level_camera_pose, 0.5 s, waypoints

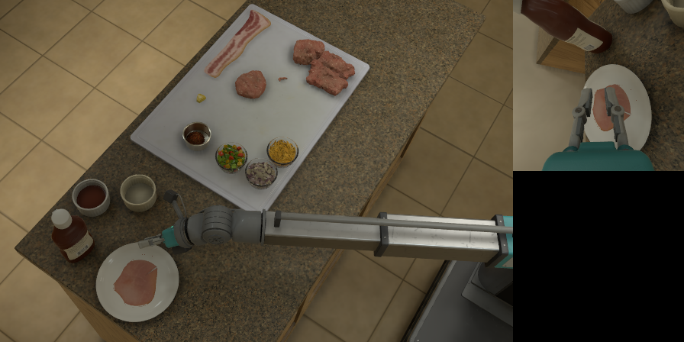R -198 1341 527, -86 50 -3, 39 71 59, 16. Camera 1443, 4 88 48, 100 -5 0
R451835382414550497539571559016

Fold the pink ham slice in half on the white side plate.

R450835379413549499535564568066
